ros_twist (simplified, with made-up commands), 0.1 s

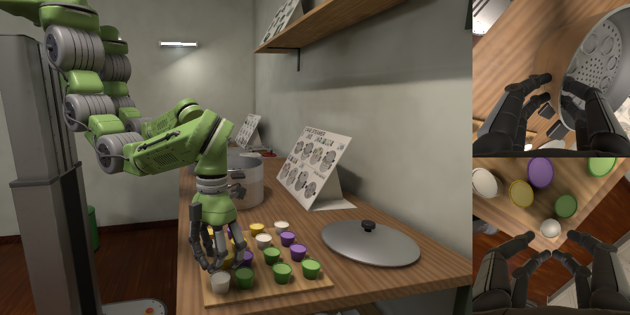R 407 -553 927, 0 0 -100, 61 -79 0, 50, tips 18 -33 147, 18 33 147, -18 8 147, -18 -8 147. L 450 -93 972, 28 30 -91, 64 65 42, 2, tips 18 12 146, 18 -7 146, -18 -8 146, -18 10 147. Base. Camera 365 -1035 1242, 18 96 -21, 98 -19 -2

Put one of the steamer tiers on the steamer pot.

right_twist: {linear: {x: 0.000, y: 0.000, z: 0.000}, angular: {x: 0.00, y: 0.00, z: 0.00}}
right_gripper: {position: 0.050}
right_thumb: {thumb_x: 0.000, thumb_y: 0.000, thumb_z: 0.000}
right_index: {index_x: 0.000, index_y: 0.000, index_z: 0.000}
right_middle: {middle_x: 0.000, middle_y: 0.000, middle_z: 0.000}
right_ring: {ring_x: 0.000, ring_y: 0.000, ring_z: 0.000}
left_twist: {linear: {x: 0.000, y: 0.000, z: 0.000}, angular: {x: 0.00, y: 0.00, z: 0.00}}
left_gripper: {position: 0.005}
left_thumb: {thumb_x: -0.001, thumb_y: 0.013, thumb_z: 0.002}
left_index: {index_x: 0.000, index_y: -0.020, index_z: 0.003}
left_middle: {middle_x: 0.000, middle_y: -0.013, middle_z: 0.002}
left_ring: {ring_x: 0.000, ring_y: 0.014, ring_z: 0.002}
cmd_vel: {linear: {x: 0.000, y: 0.000}, angular: {z: 0.00}}
